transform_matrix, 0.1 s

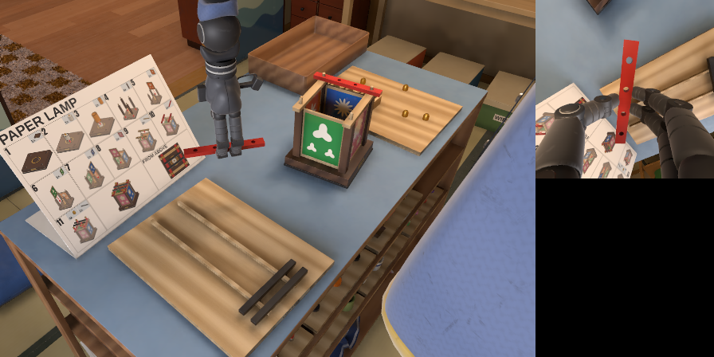R 721 18 175, 0 2 -100, -95 32 1, 13, tips 0 -18 175, 15 18 177, -15 17 178. Base. Camera 29 404 797, 60 -43 -68, -58 -81 0
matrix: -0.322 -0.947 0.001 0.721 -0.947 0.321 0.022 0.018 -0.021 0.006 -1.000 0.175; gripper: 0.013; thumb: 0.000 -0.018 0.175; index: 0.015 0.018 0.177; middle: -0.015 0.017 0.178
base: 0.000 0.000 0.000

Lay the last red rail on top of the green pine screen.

matrix: -0.443 -0.897 -0.009 0.712 -0.897 0.442 0.021 -0.029 -0.015 0.018 -1.000 0.200; gripper: 0.000; thumb: 0.000 0.009 0.161; index: 0.015 -0.004 0.168; middle: -0.015 -0.006 0.167
